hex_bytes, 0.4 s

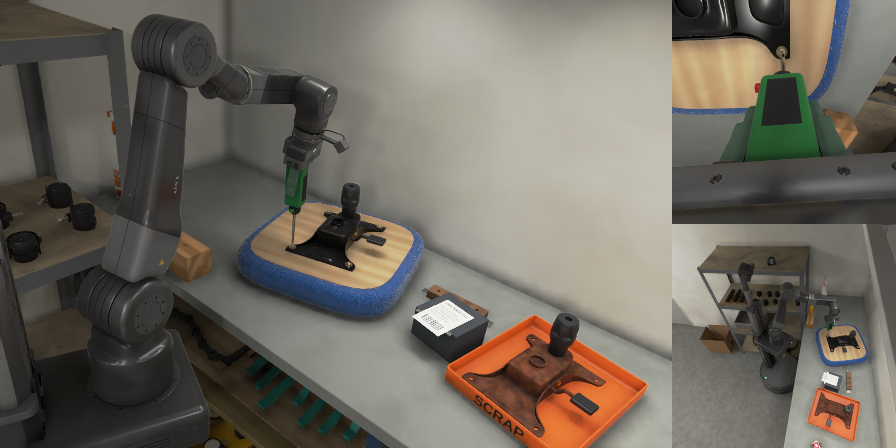R -47 536 1166, -16 99 6, -34 0 -94, 42. Base. Camera 1711, 4 47 88, 100 -9 0

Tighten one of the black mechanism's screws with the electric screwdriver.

80E7F9845800800800B62800800800
